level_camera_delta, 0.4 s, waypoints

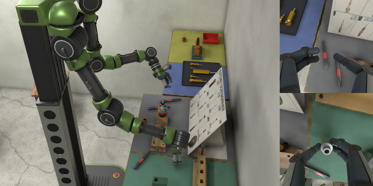R 158 1323 1109, 0 100 0, 13 0 -99, 21, tips 0 -20 145, 12 18 147, -12 18 147. L 168 1239 1634, 57 82 -2, -4 0 -100, 32, tips 0 25 130, 12 -24 131, -12 -24 131. Base. Camera 2223, -1 62 78, 100 2 0

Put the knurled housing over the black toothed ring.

R500492524491456481485t500508498i500493498m500493498 L500500500500500500501t500499500i500500500m500500500 B500500500
